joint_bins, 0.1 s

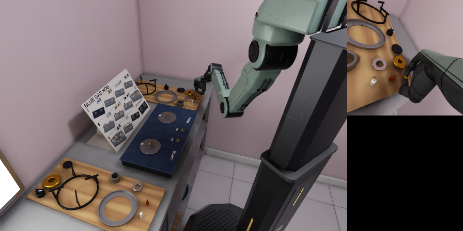R joints 27 24 78 11 -67 -19, 690 -245 51, 0 0 -100, 99 -16 0, 2, tips 22 40 128, 24 69 130, 8 53 77, -13 50 69. Torso joints 687. Base. Camera -322 630 865, 66 -44 -61, -54 -84 1

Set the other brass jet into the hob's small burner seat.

124 121 140 130 122 125 0 128 128 128 128 128 128 128 128 128 128 128 128 128 128 128 128
